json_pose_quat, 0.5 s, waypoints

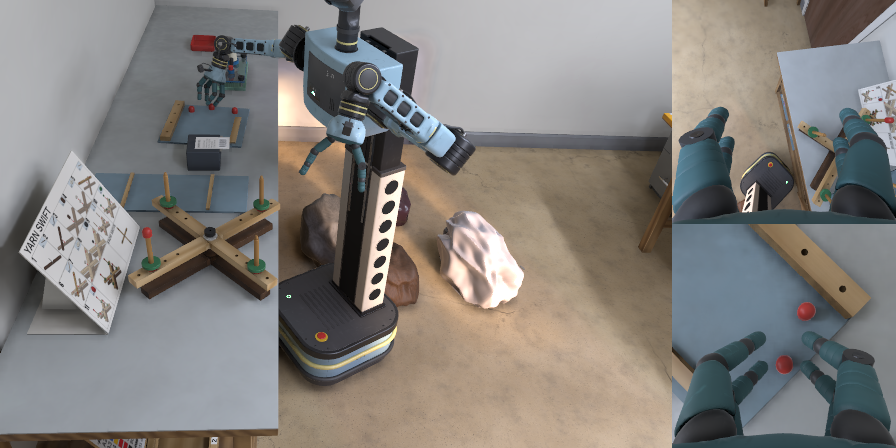R 202 -668 53, 41 9 -91, 20 -98 0, 37, tips 19 -26 132, 19 26 131, -19 27 131, -19 -27 131. L 401 470 436, 42 24 -88, 73 -67 16, 112, tips 19 66 131, 19 -66 131, -19 -66 131, -19 66 131. Base. Camera 1077 1394 1196, -47 -63 -61, -83 55 7
{"right": {"position": [0.202, -0.668, 0.053], "rotation": [0.023, -0.971, -0.100, -0.216], "gripper": 0.037, "thumb": [0.019, -0.026, 0.132], "index": [0.019, 0.026, 0.131], "middle": [-0.019, 0.027, 0.131], "ring": [-0.019, -0.027, 0.131]}, "left": {"position": [0.401, 0.470, 0.436], "rotation": [0.022, -0.878, -0.408, -0.248], "gripper": 0.112, "thumb": [0.019, 0.066, 0.131], "index": [0.019, -0.066, 0.131], "middle": [-0.019, -0.066, 0.131], "ring": [-0.019, 0.066, 0.131]}, "base": [0.000, 0.000, 0.000]}

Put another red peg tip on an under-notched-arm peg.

{"right": {"position": [0.201, -0.668, 0.033], "rotation": [0.023, -0.971, -0.101, -0.214], "gripper": 0.024, "thumb": [0.019, -0.018, 0.132], "index": [0.019, 0.020, 0.131], "middle": [-0.019, 0.019, 0.131], "ring": [-0.019, -0.020, 0.131]}, "left": {"position": [0.402, 0.470, 0.436], "rotation": [0.024, -0.879, -0.408, -0.244]}}
